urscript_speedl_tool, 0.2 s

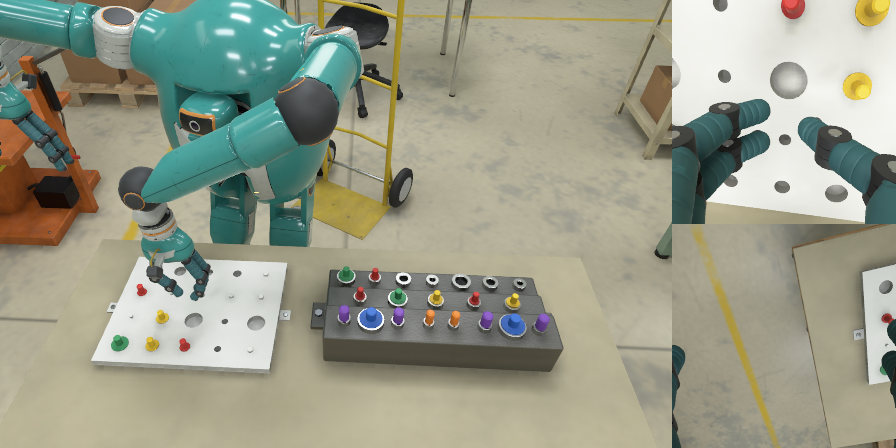R -579 553 774, 0 100 0, 97 0 -23, 126, tips 0 -75 146, 12 74 147, -12 74 147. L -285 743 604, 11 99 -7, -99 11 5, 17, tips 0 18 146, 12 -17 147, -12 -17 146. Base. Camera 830, 0 69 73, 100 0 0

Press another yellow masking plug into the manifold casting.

speedl(in_tool([0.000, 0.000, 0.000, 0.00, 0.00, 0.00]), a=5) # right
rq_move(0) # right
set_thumb([0.000, 0.000, 0.000]) # right
set_index([0.000, 0.000, 0.000]) # right
set_middle([0.000, 0.000, 0.000]) # right
speedl(in_tool([0.044, 0.184, -0.002, -0.07, -0.01, -0.01]), a=5) # left
rq_move(220) # left
set_thumb([0.000, 0.000, 0.000]) # left
set_index([0.000, 0.000, 0.000]) # left
set_middle([0.000, 0.000, 0.000]) # left
set_base([0.000, 0.000, 0.00])
